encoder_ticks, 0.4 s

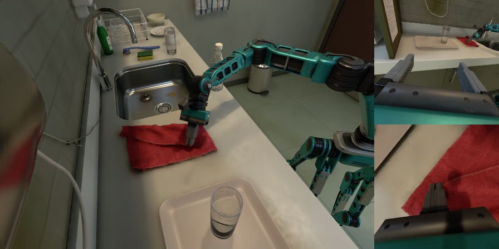R joints 89 117 -95 86 -70 53 -30, 292 -686 40, 59 -5 -81, -13 -99 -3, 2. L joints 24 46 -11 120 109 -53 138, 431 115 179, 30 -95 -11, -95 -30 -5, 94. Torso joints 225. Camera 748 -523 592, -68 -25 -69, -30 95 -5
3062,3379,972,3024,1247,2651,1703,2,2320,2576,1920,3418,3291,1443,3623,94,225

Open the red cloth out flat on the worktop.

3031,3397,988,3095,1211,2625,1784,4,2320,2576,1921,3418,3292,1442,3622,94,225
